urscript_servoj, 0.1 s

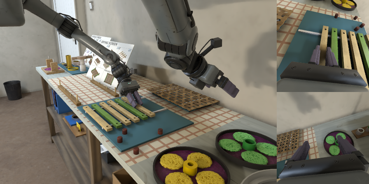R joints 89 69 -124 106 -3 -37 -74, 599 -396 209, 82 -6 -57, -8 -100 0, 94. L joints 57 25 -98 68 -22 19 -136, 507 -19 34, 5 -79 -61, -100 -7 0, 23. Torso joints 513. Base. Camera 50 -813 418, 48 81 -33, 86 -50 0
servoj([1.5574, 1.2035, -2.1680, 1.8521, -0.0572, -0.6423, -1.2867]) # right
rq_move(0) # right
servoj([0.9930, 0.4321, -1.7180, 1.1911, -0.3816, 0.3401, -2.3769]) # left
rq_move(193) # left
set_torso([0.513])
set_base([0.000, 0.000, 0.0000])

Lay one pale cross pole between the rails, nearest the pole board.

servoj([1.5573, 1.2044, -2.1684, 1.8534, -0.0569, -0.6429, -1.2872]) # right
servoj([1.0011, 0.5012, -1.6899, 1.3129, -0.3817, 0.2628, -2.3334]) # left
rq_move(255) # left
set_base([0.000, 0.000, -0.0002])
